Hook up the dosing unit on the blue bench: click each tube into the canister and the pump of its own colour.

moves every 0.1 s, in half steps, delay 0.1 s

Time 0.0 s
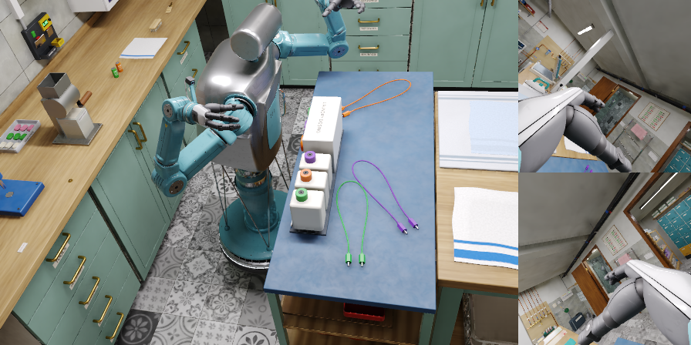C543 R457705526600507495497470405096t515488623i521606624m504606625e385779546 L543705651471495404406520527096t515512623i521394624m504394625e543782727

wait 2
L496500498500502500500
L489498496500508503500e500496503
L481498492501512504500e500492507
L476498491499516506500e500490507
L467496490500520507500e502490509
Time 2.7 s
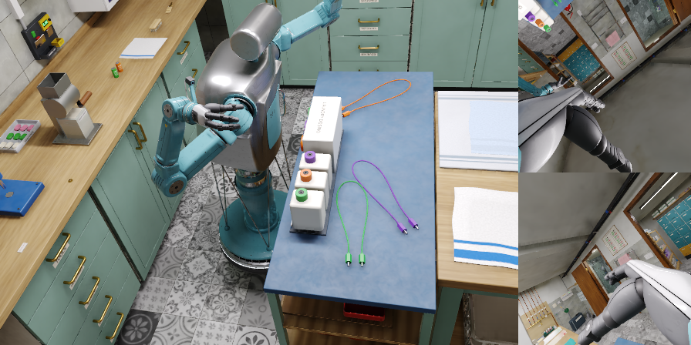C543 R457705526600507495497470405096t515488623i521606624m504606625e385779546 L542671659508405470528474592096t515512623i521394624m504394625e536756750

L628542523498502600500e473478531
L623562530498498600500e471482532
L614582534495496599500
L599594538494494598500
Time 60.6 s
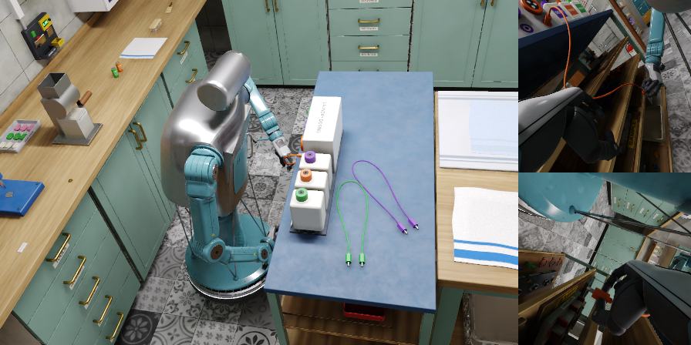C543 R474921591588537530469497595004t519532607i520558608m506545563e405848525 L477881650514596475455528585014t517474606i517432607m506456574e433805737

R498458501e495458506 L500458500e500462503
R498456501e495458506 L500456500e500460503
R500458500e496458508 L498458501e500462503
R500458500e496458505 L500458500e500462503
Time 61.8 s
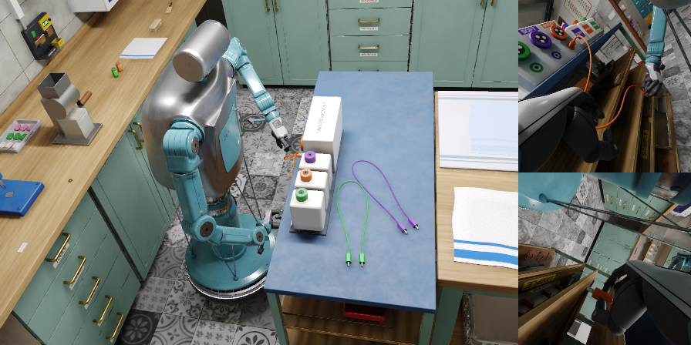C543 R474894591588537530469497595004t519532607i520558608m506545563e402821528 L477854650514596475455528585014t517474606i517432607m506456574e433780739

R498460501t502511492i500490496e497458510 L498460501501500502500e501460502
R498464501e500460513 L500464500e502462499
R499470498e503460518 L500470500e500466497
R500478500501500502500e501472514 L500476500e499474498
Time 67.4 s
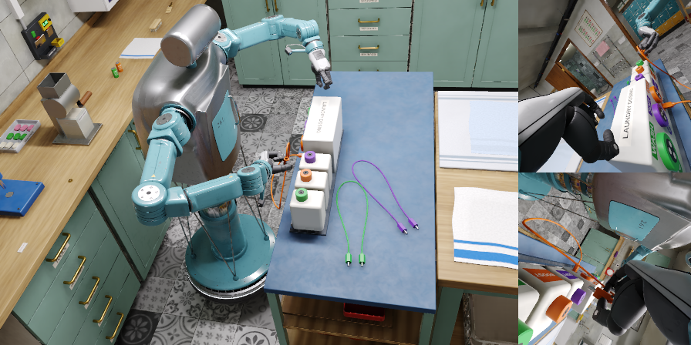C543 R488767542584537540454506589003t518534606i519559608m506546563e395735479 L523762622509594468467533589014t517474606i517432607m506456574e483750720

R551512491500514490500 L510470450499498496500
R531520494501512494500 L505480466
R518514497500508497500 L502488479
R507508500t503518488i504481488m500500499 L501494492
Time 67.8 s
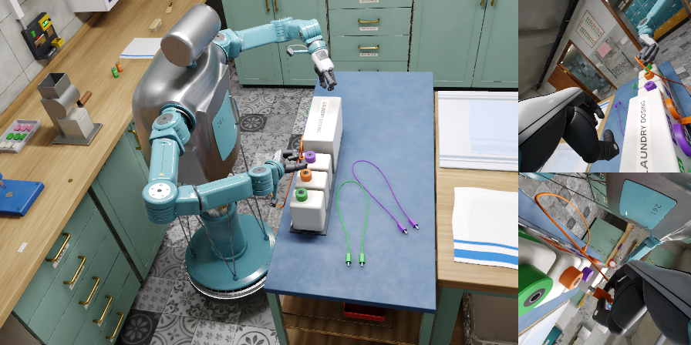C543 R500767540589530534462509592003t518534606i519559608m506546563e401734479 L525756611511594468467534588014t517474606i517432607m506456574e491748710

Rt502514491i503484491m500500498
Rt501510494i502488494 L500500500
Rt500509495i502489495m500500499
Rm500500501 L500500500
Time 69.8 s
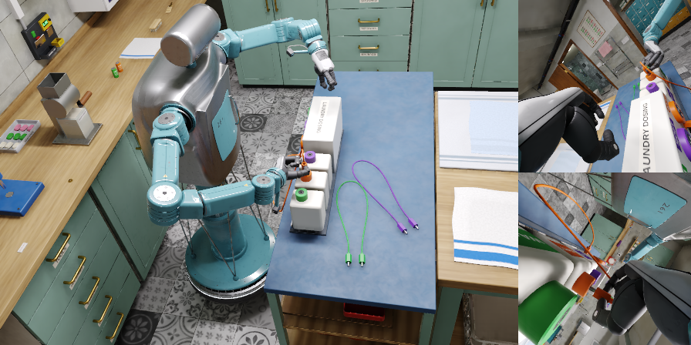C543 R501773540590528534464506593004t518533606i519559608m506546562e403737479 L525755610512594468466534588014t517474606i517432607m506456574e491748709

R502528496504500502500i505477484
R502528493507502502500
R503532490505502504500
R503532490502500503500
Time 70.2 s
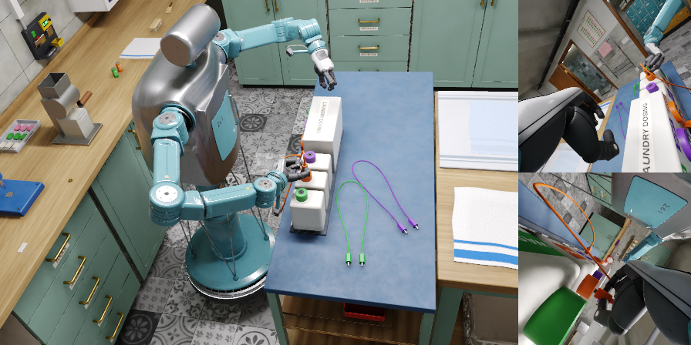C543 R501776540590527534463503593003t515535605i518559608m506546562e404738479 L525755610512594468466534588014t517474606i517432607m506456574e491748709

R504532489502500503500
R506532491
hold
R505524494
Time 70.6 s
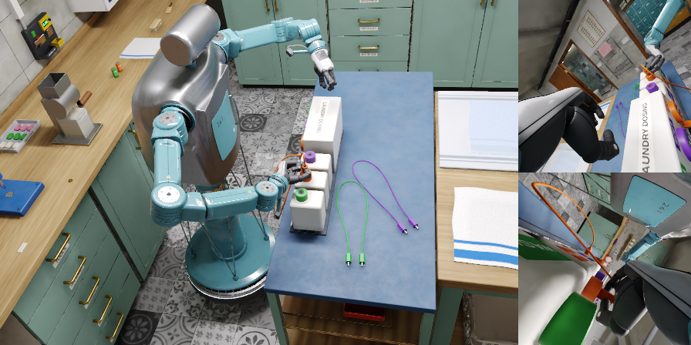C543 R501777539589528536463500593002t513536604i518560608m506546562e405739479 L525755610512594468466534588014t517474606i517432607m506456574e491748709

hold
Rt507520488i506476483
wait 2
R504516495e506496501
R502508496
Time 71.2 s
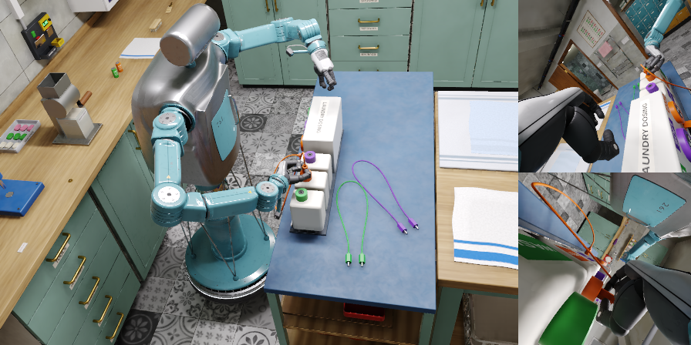C543 R501778539589528536463500593002t513536604i518560608m506546562e405739479 L525755610512594468466534588014t517474606i517432607m506456574e491748709

R502502499
R500498500
R500496500
R500494500
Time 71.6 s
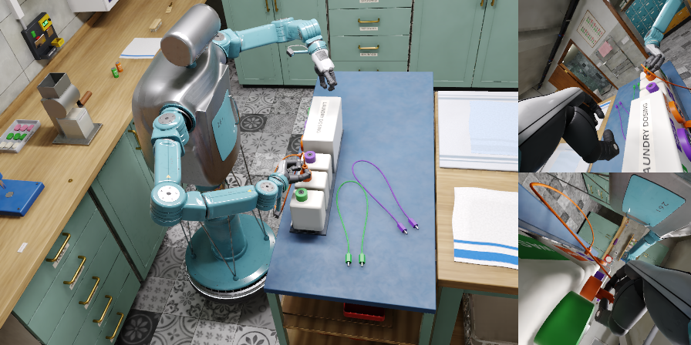C543 R501777539589529535464500593002t515535605i518559608m506546562e405737479 L525755610512594468466534588014t517474606i517432607m506456574e491748709

Rt505518490i505479486
Rt504516490i505480486
Rt504519488i505478484
Rt504521486i506477482
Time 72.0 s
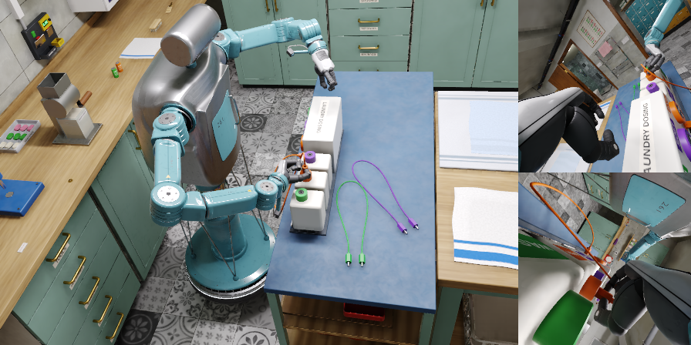C543 R501777539589528535464500593003t516535605i518559608m506546562e405737479 L525755610512594468466534588014t517474606i517432607m506456574e491747709

R500500500
hold
hold
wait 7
Re498514501
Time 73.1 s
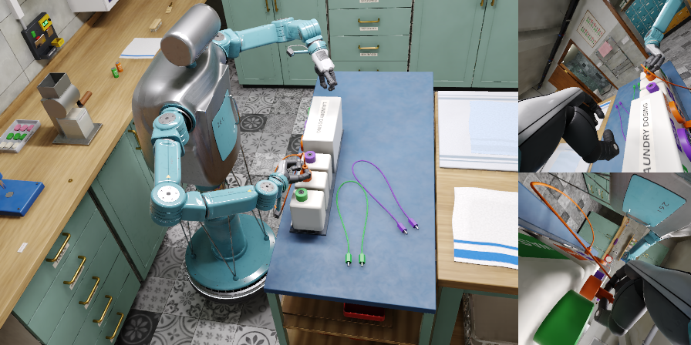C543 R501777539589528535464500593002t516535605i518559608m506546562e405737479 L525755610512594468466534588014t517474606i517432607m506456574e491747709

Re490524500
Re494526502
Re494522502
Re494520502
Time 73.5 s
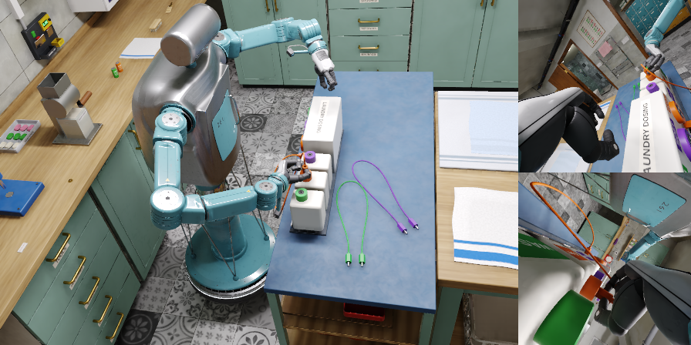C543 R501777539589528535464500593002t516535605i518559608m506546562e403741479 L525755610512594468466534588014t517474606i517432607m506456574e491747709

Re494522502
Re494522502
Rt503517489i505479486e492526503
Rt502513492i504483489m500500498e494526505
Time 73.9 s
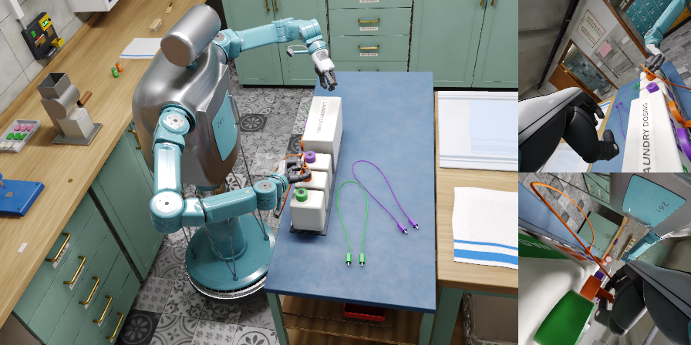C543 R501777539589528535464500593002t516535605i518559608m506546562e402746479 L525755610512594468466534588014t517474606i517432607m506456574e491748709

Rt501510494i503486492e496526505
Rt501508495i502488493m500500499e496526505
Rt502509495i503486492m500500501e495530506
Rt502508496i503487493e494534509
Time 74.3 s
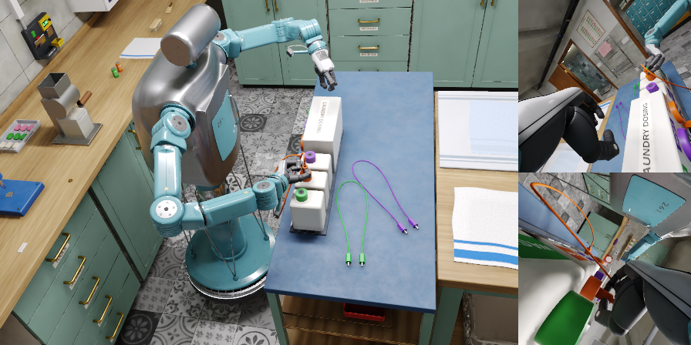C543 R501777539589528535463500593003t515535605i518560608m506546561e401751480 L525755610512594468466534588014t517474606i517432607m506456574e491748709

Rt502511494i503485491e496538511
Rt501510495i502486492e497540512
Re496544515
Rt501512493i501484490e497550520
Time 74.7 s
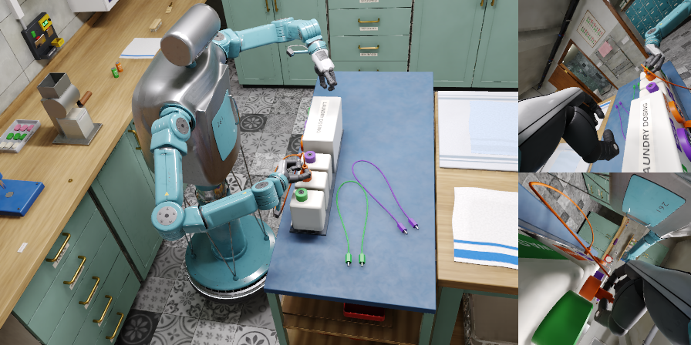C543 R501777539589528535463500593003t515535605i519560608m506546562e400759483 L525755610512594468466534588014t517474606i517432607m506456574e491747709

Rt502510494i503486492e500554523
Rt502512493i503484490e503558528
Rt503515492i503482489e505560534
Rt503517490i503480487m500499501e510564540
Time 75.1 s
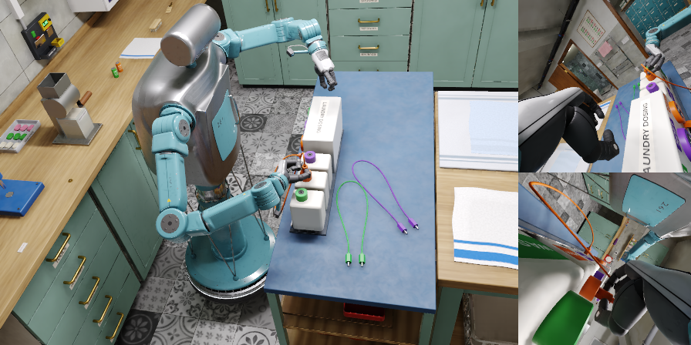C543 R501777540589528535463500593003t515535605i519560608m506546562e400770487 L525755610512594468466534588014t517474606i517432607m506456574e491748709

Rt503519488i504478485e514564545
Rt504521486i506476483e519564551
Rt502515492i503483490e519554548
R500498500t501503498i501495498
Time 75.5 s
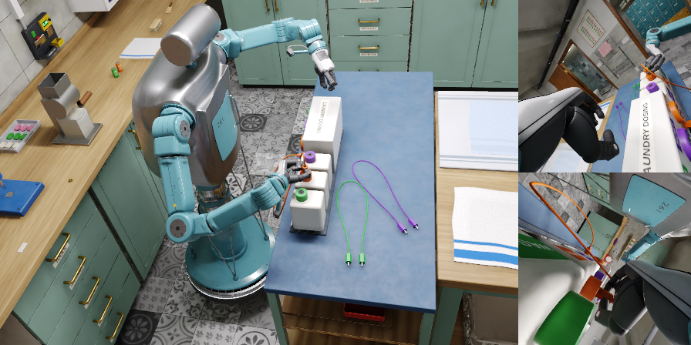C543 R501777539589528535463500593002t515535605i518559608m506545563e403784497 L525755610512594468466534588014t517474606i517432607m506456574e491747709

R500496500t500499500i499500500
R500498500500500500500t500498500i499501499
Rt499497500i499501499
Rt499497500i500501499
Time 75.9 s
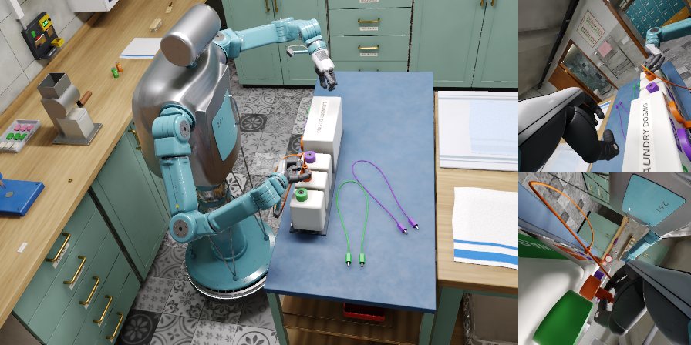C543 R501777539589528535464500593005t515533605i518562609m506545563e404788500 L525755610512594468466534588014t517474606i517432607m506456574e491747709

Rt499493500i499506499m500500502
Rt501493501i499507499m500499506
R500500500t502496501i499505500m500499508
Ri500501500m500499507
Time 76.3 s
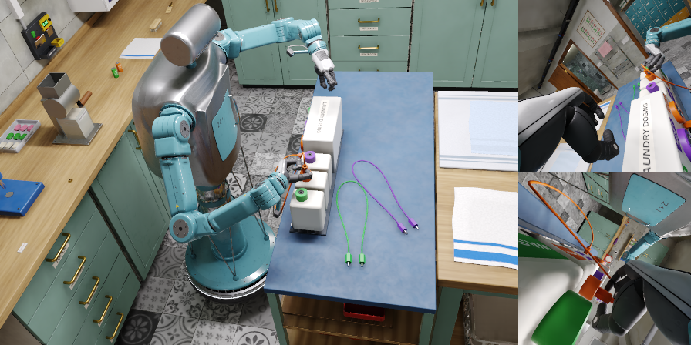C543 R501776539589528535464500593015t515526606i517568608m506544566e404787500 L525755610512594468466534588014t517474606i517432607m506456574e491747709

Rm500500506
Rt501501500
R497498500
R490498497m500500502
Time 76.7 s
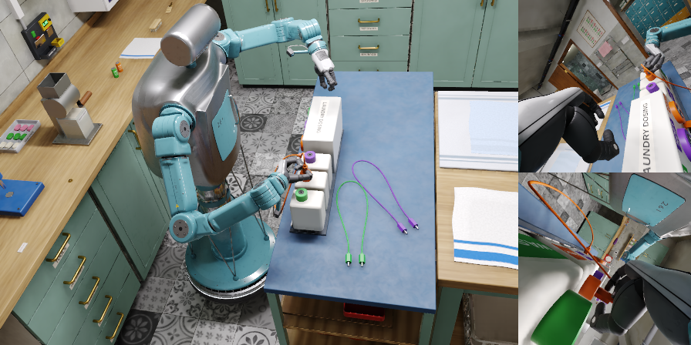C543 R501776539589528535464500593014t517526606i517568608m506543573e404787500 L525755610512594468466534588014t517474606i517432607m506456574e491747709

R485496494
R476492491
R470486483e475498497
R467478470501504502500
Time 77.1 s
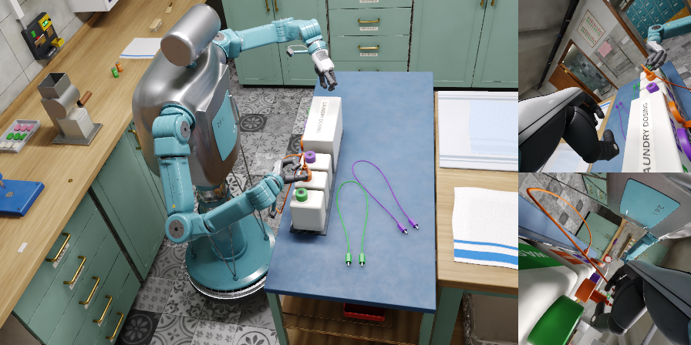C543 R497775538589528535464500593013t517527606i517568608m506543574e401787499 L525755610512594468466534588014t517474606i517432607m506456574e491748709

R472470456505506504500
R486472445508510504500
R500476440510516507500
R509480443514522509500
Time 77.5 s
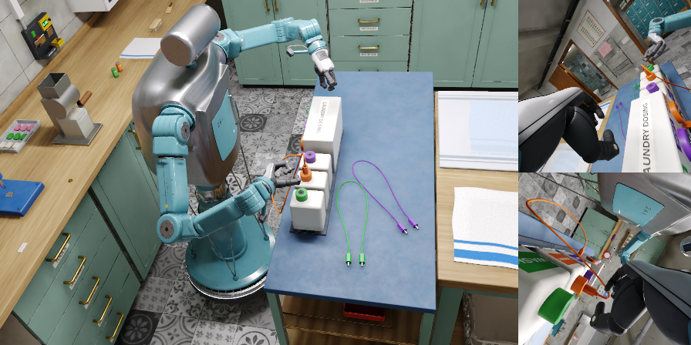C543 R492769528591529531469495595013t517527606i517568608m506543575e396784497 L525755610512594468466534588014t517474606i517432607m506456574e491747709

R515482444517526510500
R517484447518528511500
R521486449520528513500
R525488453520530513500
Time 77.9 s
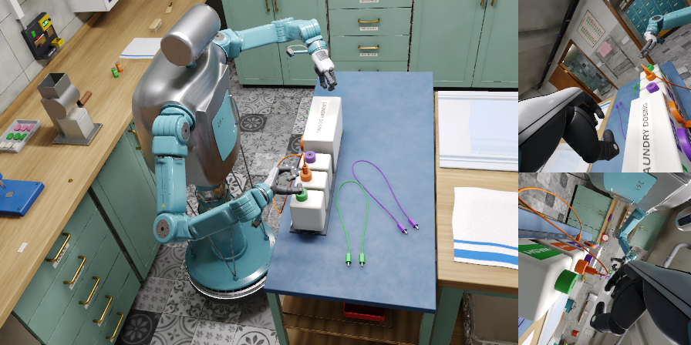C543 R496766516593534518488481598013t517527606i517568608m506543575e394782495 L525755610512594468466534588014t517474606i517432607m506456574e491748709

R525488456520530513500
R524490459520530513500e499492496
R527490462520530513500e501492494
R526492465520532513500
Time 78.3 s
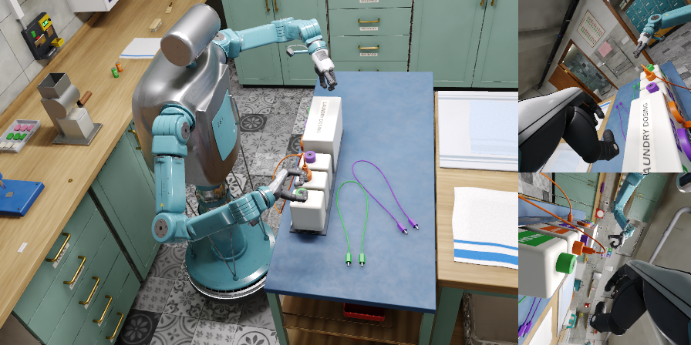C543 R501764506591541503512467594013t517527606i517568608m506543575e394780494 L525755610512594468466534588014t517474606i517432607m506456574e491747709

R527492467520532513500
R527492469521530512500
R525492471521530512500
R525492473520530513500
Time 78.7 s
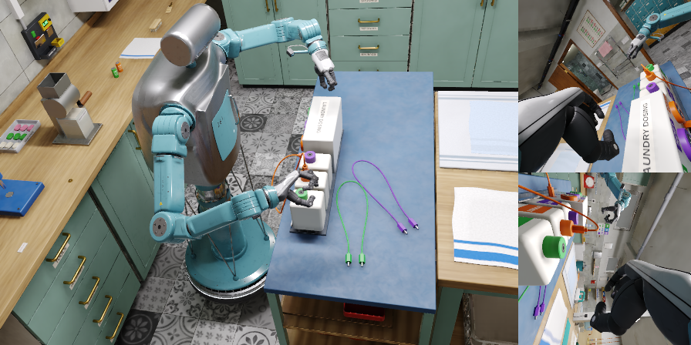C543 R506763498586550490536456582013t517527606i517568608m506543575e394776491 L525755610512594468466534588014t517474606i517432607m506456574e491747709

R525492476520530513500
R524494479520530513500
R523494480522530513500e515476486
R521494482522530513500
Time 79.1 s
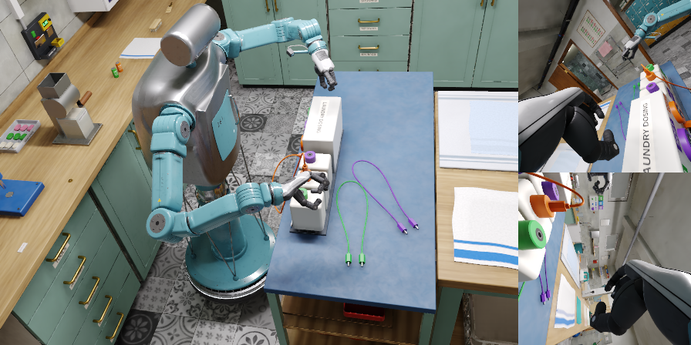C543 R511762493577560479557450565013t517527606i517568608m506543575e394768486 L525755610512594468466534588014t517474606i517432607m506456574e491747709

R522494483520530513500
R521494484520530513500
R519496486522530513500e549530518
R518496487522530513500e561544531
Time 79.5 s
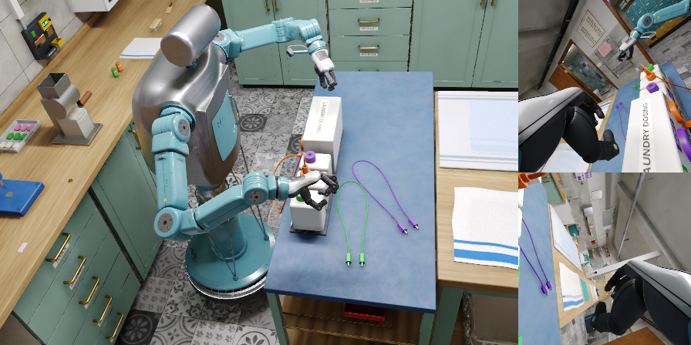C543 R515761489566571474574448543013t517527606i517568608m506543575e401768486 L525755610512594468466534588014t517474606i517432607m506456574e491748709

R516496488520532513500e569546538
R513496490520532513500e573540540
R512496493520530513500e573530540
R512498493520530513500e575524546
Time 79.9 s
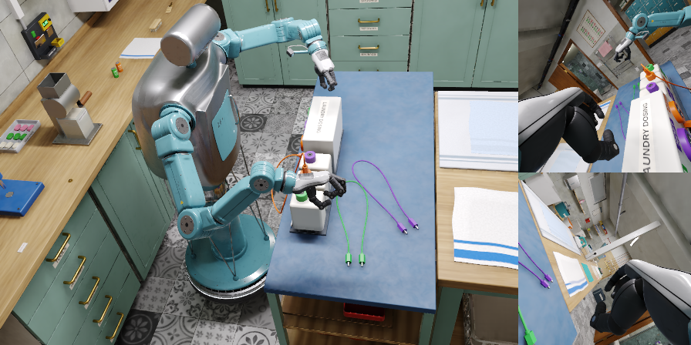C543 R518760486552581472585450517013t517527606i517568608m506543575e414777493 L525756610512594468466534588014t517474606i517432607m506456574e491748709

R510498493518528514500e578522554
R506498495514522509500e563516547
R504500499509514506500e543508533
R502500499
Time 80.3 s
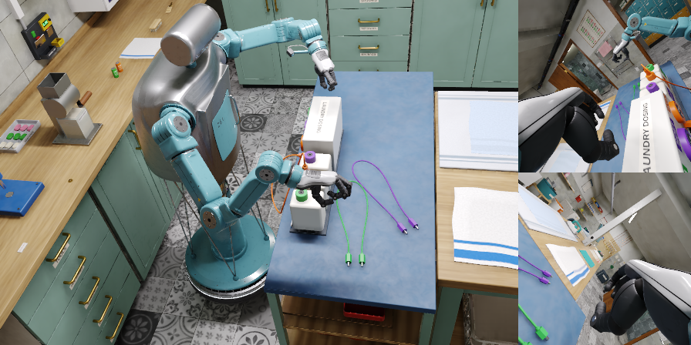C543 R520760485541587475590456495013t517527606i517568608m506543575e430781503 L525755610512594468466534588014t517474606i517432607m506456574e491747709

R500500500500502503500
hold
R500500500500500500500
hold
R504496505499496498500
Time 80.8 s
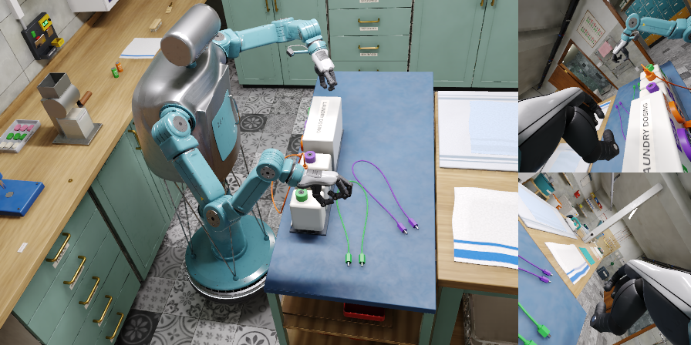C543 R520760485539588474590458493013t517527606i517568608m506543575e432781505 L525755610512594468466534588014t517474606i517432607m506456574e491747709

R509488516496490495500
R516476528492482493500e502492493
R523464543489474488500e502486489
R525454556485468484500e502482486
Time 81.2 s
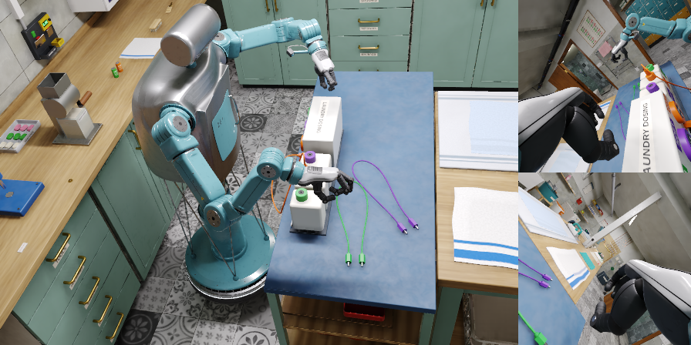C543 R522758489544586475589455501013t517527606i517568608m506543575e433780504 L525755610512594468466534588014t517474606i517432607m506456574e491748709

R526448573483460480500e504480485
R524440587483454478500e503474480
R520434600483448475500e502470479
R510432610484446472500e502468479
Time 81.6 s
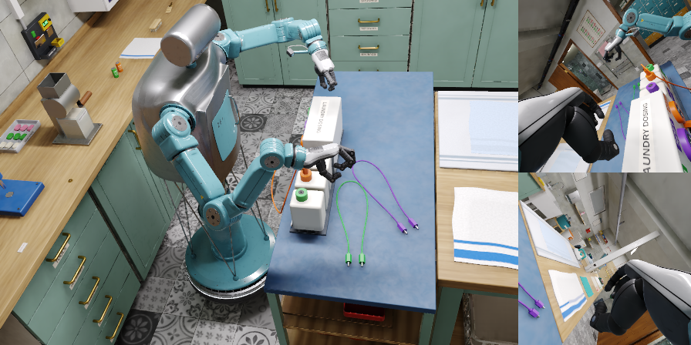C543 R528746504561577480578446530013t517527606i517568608m506543575e433776501 L525755610512594468466534588014t517474606i517432607m506456574e491748709

R499432618486444468500e500466477
R486432621489442466500e496464475
R475432619495442466500e495460474
R466434614501446469500e492456473
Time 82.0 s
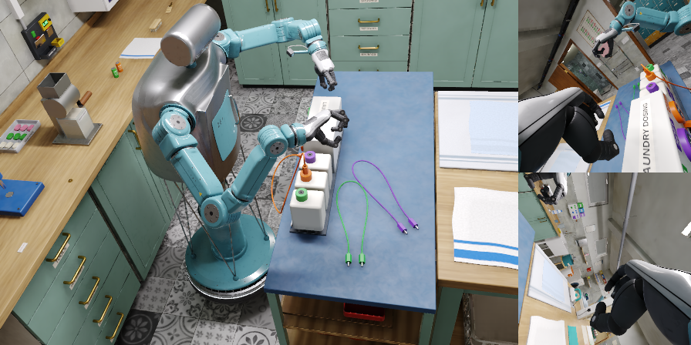C543 R529731529580560501546437562013t517527606i517568608m506543575e434768496 L525755610512594468466534588014t517474606i517432607m506456574e491748709

R460438600507452470500e491456474
R457440585514458472500e486458475
R458442567520466477500e485458476
R467446545527476482500e483458478
